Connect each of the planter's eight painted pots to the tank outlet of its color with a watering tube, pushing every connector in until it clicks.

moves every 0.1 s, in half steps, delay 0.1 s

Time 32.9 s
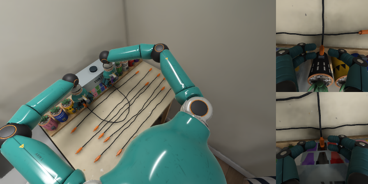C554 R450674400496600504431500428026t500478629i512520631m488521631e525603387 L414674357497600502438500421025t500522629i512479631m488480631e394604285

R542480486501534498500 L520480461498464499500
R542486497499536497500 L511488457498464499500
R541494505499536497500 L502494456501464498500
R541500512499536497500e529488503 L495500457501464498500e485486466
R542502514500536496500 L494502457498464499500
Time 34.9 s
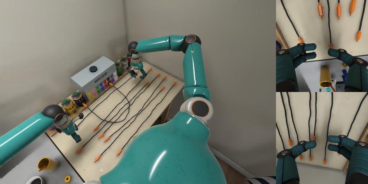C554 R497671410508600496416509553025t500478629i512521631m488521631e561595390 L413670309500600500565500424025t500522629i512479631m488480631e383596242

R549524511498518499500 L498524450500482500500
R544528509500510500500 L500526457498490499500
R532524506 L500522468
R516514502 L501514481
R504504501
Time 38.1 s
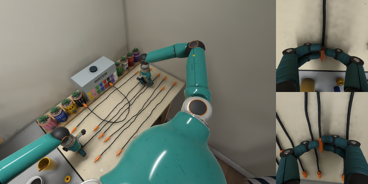C554 R510694412507600494425509566007t500485630i512507631m488510630e569603391 L412694296500600500576500435007t500514629i512492631m488488630e381604236

R501488496 L503488499
R502474494i500488492m500486492 L507474498m500503499
R504460489503498499500t500517488 L512460498500502500500
R510450485501496496500 L517450494497504497500t500496498i500503498m500504499
R518448475501488492500e520474488 L526448484490512492500
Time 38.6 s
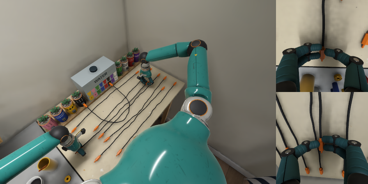C554 R511689411507600494425509565005t500486630i512508630m488510630e571601390 L414689296500600500576500435006t500514629i512492631m488489630e382602235

R528452468503482486500e518472488 L534452479485518490500t500494497i500504498m500505498
R534456464507478483500e518474488 L541456473482520486500
R539458462507474481500 L542458469478522485500t500493496i500505497m500506497
R540460460508472480500 L542460469475524486500
R539460462510472480500 L543462472477526489500t500492496i500507497m500507497
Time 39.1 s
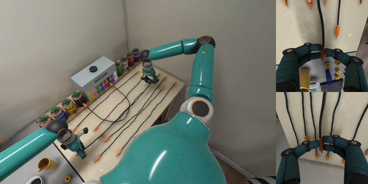C554 R519676402520598501416516552005t500487630i512508630m488510630e577594387 L424676289509598485564483425006t500513630i512492631m488489631e383598236

R534462468509470482500 L545464483478528489500
R528468479507468483500 L544468498481530493500t500491495i500507496m500508496e508480568
R513480499503468488500 L538478530490532498500
R499490519499468491500 L532490560499532502500t500490494i500508495m500509495
R486502535496470494500 L526500581507532503500
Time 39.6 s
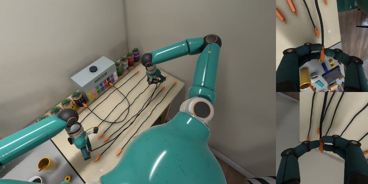C554 R527667396532593516408527527005t500487630i512508630m488510630e581592384 L435667287508594466540466415006t500513630i512492631m488489631e385593252

R475508546494472498500e480500507 L519506594512530503500
R472510549494474500500e478496506 L516510596516530502500t500489492i500509494m500510494
R474510550494474500500 L515510598518530503500
R474510550494472500500 L516510596517528500500t500487492i500510494m500511494
R474510550494472498500 L516512597517528500500e532504560
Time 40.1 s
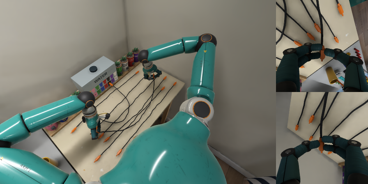C554 R521669408529593520405530500005t500487630i512508630m488510630e575592386 L441668313497597475514476404005t500513630i512492631m488489631e392594275

R472510549494474498500 L516512596517530500500t500486491i500511493e532506556
R472510549494474498500 L516510596518530498500i500512493m500512493
R474510550494474498500 L514508596518530498500
R475510548494474498500 L514508596518530498500t500485490i500513492m500513493
R475510548495474496500e467504506 L514510596517528496500
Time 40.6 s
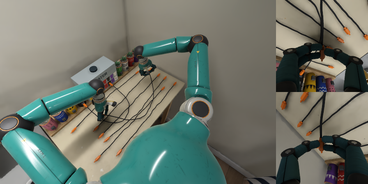C554 R514671422526594522409532475005t500487630i512508630m488510630e567594389 L445671340493599492486491401005t500513630i512492631m488489631e400598291

R474510550495474496500e463506507 L513512598517528494500t500484489m500514492
R472510549497474497500e465508506 L514510596517530494500
R474512550497472497500 L514512596517530494500t500483488i500514490m500515491
R474510550495472496500 L515510598517528494500
R475512548495474496500 L512512595516528493500
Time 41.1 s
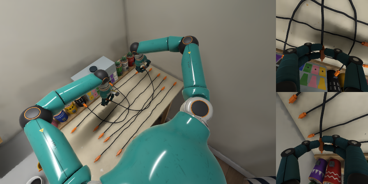C554 R507674436524594524419533451005t500487630i512508630m488510630e557597391 L449674367497600508459506409005t500513630i512492631m488490631e408604302

R473516547497476497500i500488493 L506514588514528493500e536530534
R470520544499476497500 L500520577512526492500e532532528
R468528537501478498500 L488528558509522495500e525534523
R471532529501482498500 L479532541503518497500e520532514
R477528521500486500500 L481528527503514499500
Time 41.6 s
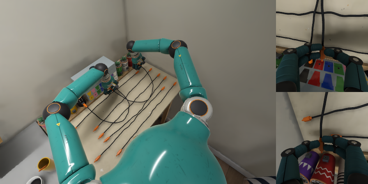C554 R499679448522594526434534433005t500487630i512508631m488510630e546604392 L450679389507598517439518423005t500513630i512492631m488490631e418614310

R484520513500490500500 L485522516502510501500
R493510506 L491512507
hold
R500500500501500503500
hold
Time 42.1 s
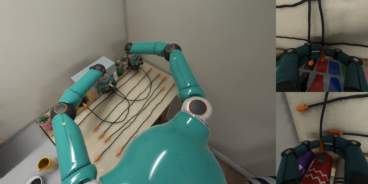C554 R496684451520594528439535428005t500487630i512508631m488510630e542608392 L447683393509598518433519428005t500513630i512492631m488490631e420618312

hold
R493498508 L491498505
R488496515500498500500 L486496509
R486498514 L487498512
R487500512 L487500510
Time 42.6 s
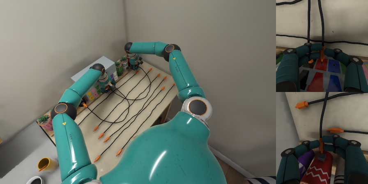C554 R494684453519594528439534428005t500487630i512508631m488510630e540609392 L445683394508598518433519428005t500513630i512492631m488490631e421618312

R489498511 L489498511
R489498511 L489498511
R487498512 L487498512
R484500513m500485491 L484498513
R483498515 L484498513502498501500
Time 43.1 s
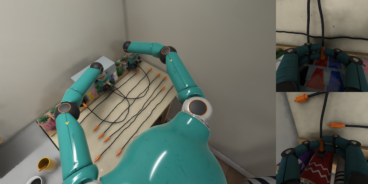C554 R492683455520594528440534428005t500487630i512508631m488510631e535611392 L443683396509598517433519428005t500513630i512492631m488490631e423619313

R481498514 L481498516
R485500511t500517488i500486491m500484491
R487500510
R493500506 L491500505
R497500503 L496500500
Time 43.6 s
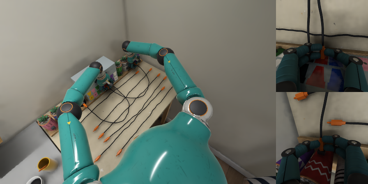C554 R491683456520594528440534428005t500487630i512508631m488510631e533613391 L442683397509598518434519428005t500513630i512492631m488490631e425620314

R497500501 L497500501
hold
hold
R497500503500500500500 L496500500i500514491
R497500501t500511492i500492494m500490494 L498500499t500488492i500508494m500509494
Rt500500498i500504498m500501498 Lt500499497i500496498m500498498
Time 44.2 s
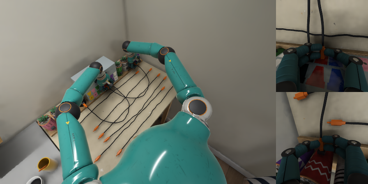C554 R491683456520594528440534428005t500487630i512508631m488510631e534612391 L442683397508598518434519428005t500513630i512492631m488490631e423619314

Rt500492499i500512499m500509499 Lt500508500i500488499m500490499
R500500500t500491500i500513500m500511500 Lt500509500i500487500m500489500
R501498498t500491501m500510501 L501498498t500509501
R503488499t500496500m500505500 L503488497t500504500m500496500
R505476498500502500500t500499500m500501500 L506476496t500501500i500499500m500499500
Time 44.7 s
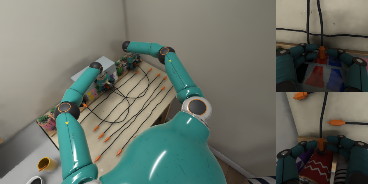C554 R491683456519594528440534428023t500479630i512519630m488520630e535611392 L442683397508598518434519428023t500521630i512481630m488480631e423619313

R510464491500506500500e516470498 L510464491500496500500
R517458485500510500500e522466500 L516456487500490500500
R525458480500518500500e526466500 L525458480498480499500e489462489
R531464476500526500500 L530466473498472499500
R530472478499532502500 L527474465498468499500
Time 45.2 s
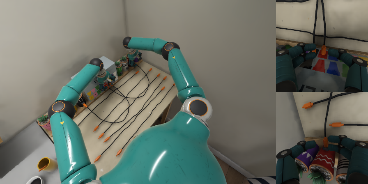C554 R495674453521594527434534433026t500478630i512521631m488521630e540604391 L445673394507598519440519422026t500522630i512479631m488479630e420612312

R526480482499534504500 L516480459498466499500
R521488491498534506500 L502488456497464501500
R516494498500532506500 L493494452496464500500
R514500501499532508500 L487500452494464500500
R512502503501532509500 L484502453494464500500e477482478
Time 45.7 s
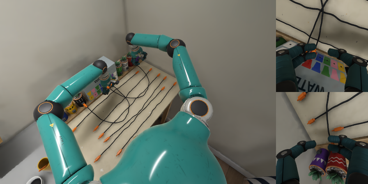C554 R501669449524595519415530456026t500478630i512521631m488521630e545601392 L448668383500598518468517407026t500522630i512479631m488479630e414605306

R513502505501532509500 L484502453494464500500e477480476
R513502505501532509500 L483500450494464498500e475484475
R514500503503532510500 L483502450494464498500e475490475
R512500503503532510500 L482502452494464498500e476488473
R511502504504532510500 L482502452494464498500
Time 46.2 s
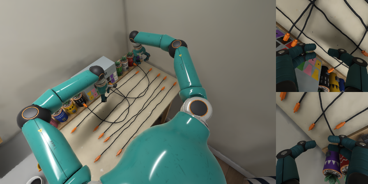C554 R505669450520597513404522485026t500478630i512521631m488521630e548602392 L444669369496599513502513401026t500522630i512479631m488479630e407601299

R511504504505532509500 L482502452494464498500
R512502503505532509500e513492499 L483502450494464498500
R512502503505532509500 L483502450494464498500
R512500503505532509500 L482502452495464496500
R512502503506532507500 L484502453495466496500
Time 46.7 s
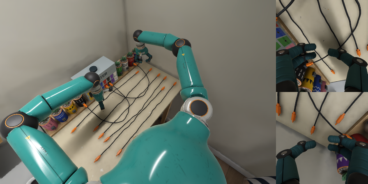C554 R508670451515598512402513516026t500478630i512521631m488521630e552601392 L439670356495600507536508407026t500522630i512479631m488479630e400598291

R512502503508532507500 L482502452495466496500
R512502503508532507500 L482502452495464496500
R514502503507532505500 L483502450495464496500e481488462
R514504503507532505500 L483504450495464496500
R521510502501530509500 L482510448497468497500
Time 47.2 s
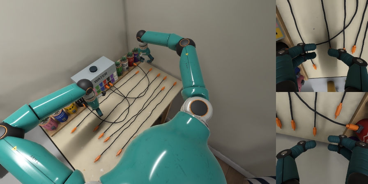C554 R511671451513598514411505546026t500478630i512521631m488521630e557600392 L434670342498600502565503424026t500522630i512479631m488479630e394597281

R529518498493524512500 L485518445499474497500
R531520497488514515500 L489522453499484497500
R529522498484506513500 L492522465
R524520499485502511500 L496518477
R518514498490500509500 L498514484
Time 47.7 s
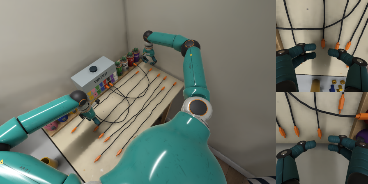C554 R518675451504600505421500561026t500478630i512521631m488521630e563603392 L431675329500600500579500438026t500522630i512479631m488479630e388598271

R509506499495500507500 L499508491
R503502499
hold
L500500500
R500502500 L500502500
R500512500498498499500 L500512500500498500500
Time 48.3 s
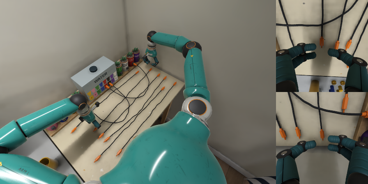C554 R520677451499600500421499562026t500478630i512521631m488521630e566605392 L430677327500600500579500438026t500522630i512479631m488479630e388599269

R498524499498496499500 L499524502500496500500
R498538499500494500500 L499538504500496500500
R500548500500494500500e492514503 L500548504500494500500
R500552500500496500500 L501550503e501520513
R500548500 L500548500
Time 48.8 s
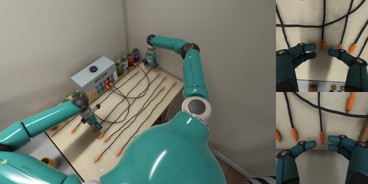C554 R520685450500600499419500558026t500478630i512521631m488521630e564608393 L430685328500600500581500441026t500522630i512479631m488479630e387603271

R502538501 L500538500
R500526500 L500528500
R498512499 L500514500
hold
hold
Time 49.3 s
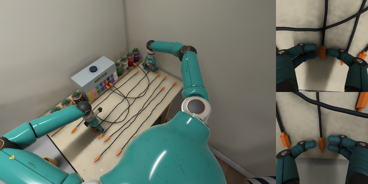C554 R520694451500600500418500558026t500478630i512521631m488521630e562612393 L430694328500600500581500441026t500522630i512479631m488479630e387607274

hold
R500504500t500506500i500495500m500495500 L500502500t500494500i500505500m500505500
R500506500500498500500 L500504500
Ri500495500m500495500 Li500505500m500505500
Rt500503500i500495500m500495500 Lt500497500i500505500m500505500
Rt500502500i500495500m500495500 Lt500498500i500505500m500505500
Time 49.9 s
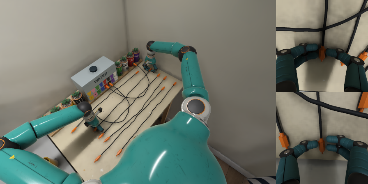C554 R520695451500600500418500557016t500483630i512517631m488516630e562612393 L430694328500600500581500441016t500516630i512484631m488483631e387608274

Rt500503500i500495500m500495500 Lt500497500i500505500m500505500
Rt500503500i500495500m500495500 Lt500497500i500505500m500505500
Rt500499500i500495500m500501500 Lt500502500i500505500m500499500
Ri500495500m500501500 Li500505500
Rt500501499i500500499m500499499 Lt500497498i500502499m500503498
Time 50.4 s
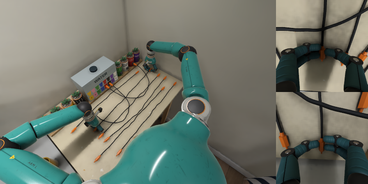C554 R520695451500600500418500557009t500485630i512510631m488512631e562612393 L430694328500600500581500441009t500515630i512490631m488488631e387607274

Rt500505497i500499498m500496498 Lt500494497m500505498
hold
Rt500504498 Lt500496498i500501499m500503499
Lm500503499
Ri500498499m500497499
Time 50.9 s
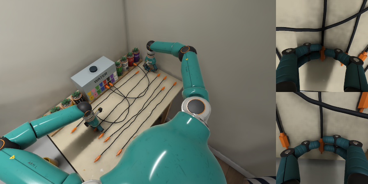C554 R520695451500600500418500557006t500487629i512509630m488511630e562612393 L430694328500600500581500441007t500514629i512491631m488489630e387608274

Rt500503498i500497499 Li500502499
R501500498t500504498m500496499 L500500500
R501488496i500496499 L503488499
R502474494t500505497m500495498 L505474498
R507458488499498497500t500506497i500495498 L512460496500502500500
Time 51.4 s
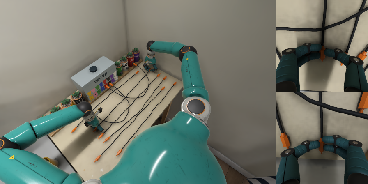C554 R521694450500600500418500557006t500487629i512509630m488510630e563612393 L431693328500600500581500441007t500514629i512491631m488489630e387607274

R514448480498496495500t500507497m500494498 L521450491500506500500t500496498i500503498m500504498
R530446467494492487500 L533448481497514501500
R549452453491488479500t500508496i500494497m500493497 L544450470497520501500t500495498i500504498m500505498
R559456444489486474500e531464487 L551454462497524503500e512464507
R565458440488484470500t500509495i500492496m500492496 L555458459497528503500t500494497i500505498m500506498e516464513
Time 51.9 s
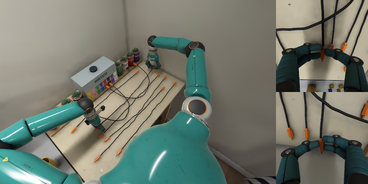C554 R527681442509599496415510552005t500487630i512509631m488510631e571604391 L438681323499600499575500434006t500513629i512491630m488489630e389600273

R565458438487482467500 L556460457497530503500t500493496i500505497e518468516
R565460440489480468500t500510494i500492495m500491495 L556460457497528503500e521470519
R555462442490478470500 L552462467497530503500t500491495i500506496m500507496e520470521
R540466447491476473500t500512493i500491495m500490495 L544466481496532500500
R509476461493472480500 L526476504494532500500
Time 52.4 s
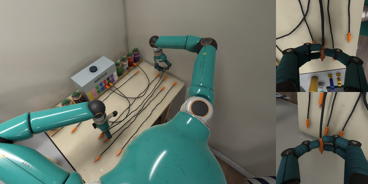C554 R545670425538592491414538534005t500487630i512508631m488510631e580597386 L453669312495600498554501416006t500513630i512491631m488489631e394591277

R477486476492468488500t500512492i500490494m500489494 L509486527494534500500t500490494i500507496m500509496
R450496491493466497500 L494496547494532498500
R435502500492466503500t500513491i500489493m500488493 L483502560494530498500t500489493i500508495m500509495
R428504504493468506500 L479504565494530498500
R427504505494468504500t500514491i500488493m500487493 L479506565496528499500t500488492i500509495m500510494
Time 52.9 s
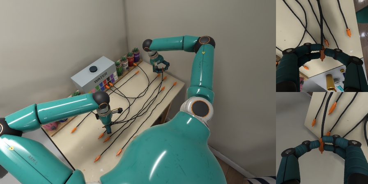C554 R538666420547588499412547505005t500487630i512508631m488510631e575595388 L455666321495600494526495404006t500513630i512491631m488489631e397592284

R426506507494468504500 L479506565496528499500
R429506506493468506500t500515489i500487492e448500507 L479504565494530498500e514512529
R429504506491466505500t500516489m500486492e447496505 L479504565496530500500t500487491i500510494m500511493e520510531
R427504505492466503500 L479506565496530500500e524510533
R427504505492468503500t500517488i500486491m500485491 L481506565496530500500e524514533
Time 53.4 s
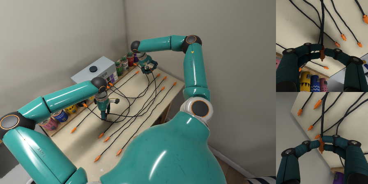C554 R518668422542590507413542475005t500487630i512508631m488510631e560595390 L449667338494599490499490401005t500513630i512492631m488490631e401596291

R429506506492468503500 L479504565496530500500t500485490i500511493m500512493
R427504505492466503500 L481504565496528500500
R429506506493466502500 L479506563496528500500t500485489m500513492
R433504506493468502500 L481504559497528503500
R438504505493472502500 L482504555497526503500t500484489i500512493m500514492
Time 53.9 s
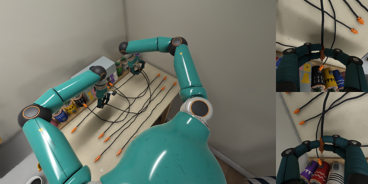C554 R497669424537592513425538446005t500487630i512508631m488510631e544598391 L443668356491599487472484405005t500513630i512492631m488490631e409601301

R447502505494476500500 L485504548497522501500
R457502505496480500500 L487504538497518501500
R467502502497484501500 L491502529499514502500t500483489i500514492m500515492
R476502501498488499500 L494502521499510502500
R487500501 L497500512
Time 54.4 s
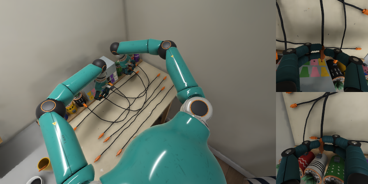C554 R484670425534593516439534429005t500487630i512508631m488510631e533601389 L439669368487598486454481413005t500513630i512492631m488489631e417605308

R496500500500498500500 L499500504
L500500500502500501500
hold
hold
hold
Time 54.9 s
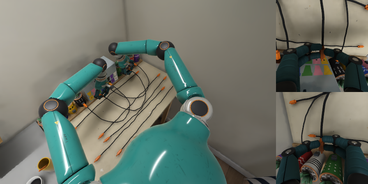C554 R482670425534593517441535427005t500487630i512508631m488510631e531602389 L439669370486598486452481414005t500513630i512492632m488490631e418605309

B501496498
B505489493
B509481487
B511474483
B513470481
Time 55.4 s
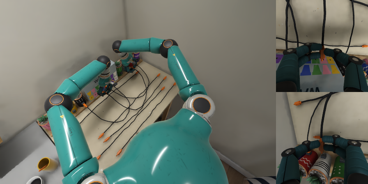C554 R489669431534593516439535429005t500487630i512508631m488510631e536602393 L444669377485598487450481415005t500513630i512492632m488490631e421605315

B514470480
B513471481
B511475483
B508481487
B505488492
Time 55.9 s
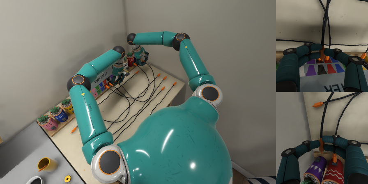C554 R510670448535593513434534433005t500487630i512508631m488510631e554602406 L462670397484598487444481419005t500513630i512492632m488490631e434605337

L497498497
hold
hold
hold
hold
